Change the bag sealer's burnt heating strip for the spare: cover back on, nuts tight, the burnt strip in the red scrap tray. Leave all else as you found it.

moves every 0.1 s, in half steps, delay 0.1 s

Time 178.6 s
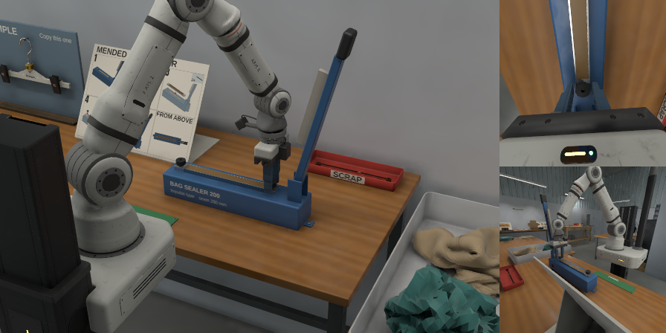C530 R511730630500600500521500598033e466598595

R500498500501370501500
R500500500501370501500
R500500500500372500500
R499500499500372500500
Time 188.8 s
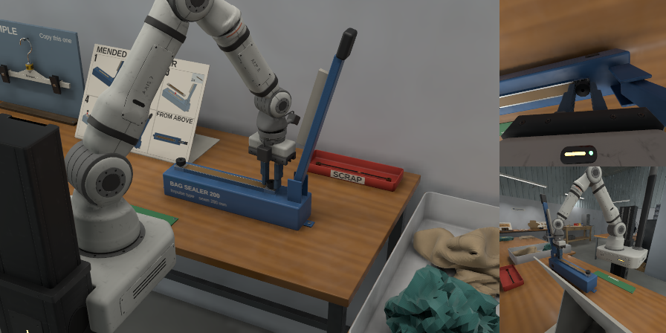C530 R511730630500600501575501434025e466598595

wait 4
R500502500
hold
hold
R500502500499500499510
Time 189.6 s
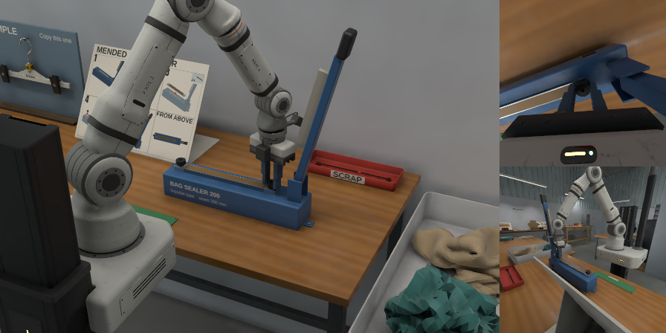C530 R511730630499600500574501432025e466598595

R500502500499490499508
R500502500500450500500
R499500499501406501500
R499500499501380501500
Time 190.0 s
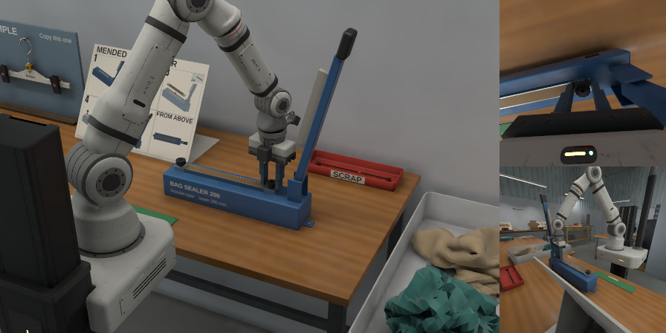C530 R511730630500600500591500459033e466598596

R500500500501374501500
R500500500501372501500
R501500499501370501500
R500498500501370501500
